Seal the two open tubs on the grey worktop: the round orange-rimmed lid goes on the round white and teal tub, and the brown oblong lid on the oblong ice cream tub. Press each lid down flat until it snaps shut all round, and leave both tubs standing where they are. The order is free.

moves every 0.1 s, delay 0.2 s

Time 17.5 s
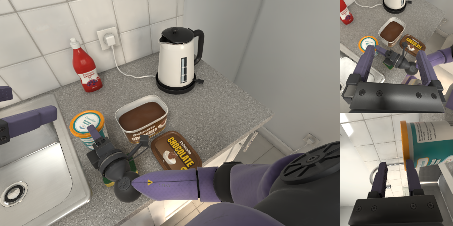C550 R445602320436500577500600500030e530589281 L453542291535550579591502459068e410557224

hold
hold
R500496501497500497470
R500492502493499493500
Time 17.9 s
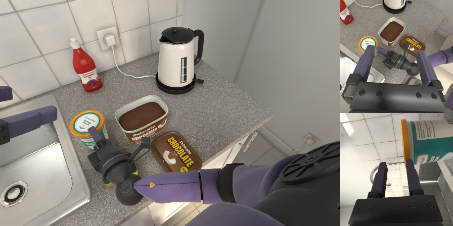C550 R446602319436500577500600500030e531589280 L453542291535550579591502459068e410557224

R499489502490498490500
R498487503488497489500
R497488504488497488500
R496492504488497487500
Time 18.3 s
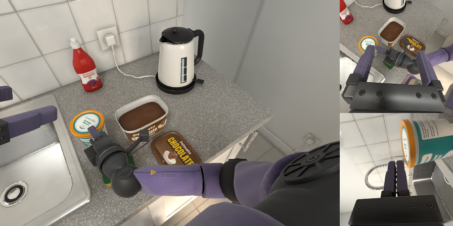C550 R445598320436516575511599488000e532588282 L453542291535550579591502459068e410557224

R494496506487496487500
R493499507487497488500
R493502508487497488500
R493503508487497487500
